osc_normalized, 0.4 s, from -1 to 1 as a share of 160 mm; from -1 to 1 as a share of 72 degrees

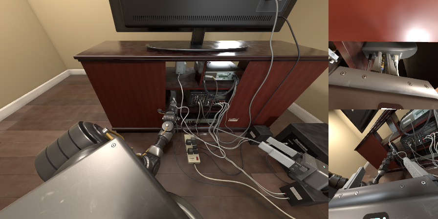R 493 -47 488, 25 97 -7, 87 -25 -43, 110. L 667 513 254, 81 58 -12, 24 -14 96, 11. Head 45 41. Camera 110 59 813, 53 53 -66, 70 -71 0

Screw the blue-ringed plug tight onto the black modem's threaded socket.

[0.000, 0.000, 0.000, 0.000, 0.000, 0.000, -1.00, 0.003, 0.002, -0.001, -0.007, -0.009, 0.000, 0.62, 0.000, 0.000]
